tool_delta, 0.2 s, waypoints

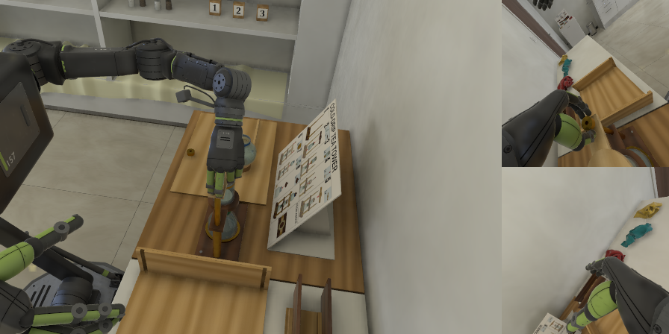R -154 393 245, 73 29 63, 54 33 -78, 96, tips 15 -12 123, 21 106 124, 4 106 125, -13 107 122, -28 104 102. L -32 625 614, 0 100 0, 7 0 100, 27, tips 16 -25 124, 24 -67 125, 6 -68 125, -9 -42 56, -22 -42 51. Base. Camera 1699, 5 68 73, 100 -7 0

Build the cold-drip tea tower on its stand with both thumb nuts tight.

R500499500500500500500i500500500r500500500 L500501499500500456501t500500500i500498500m501500500r499501502l500501501 B500500500
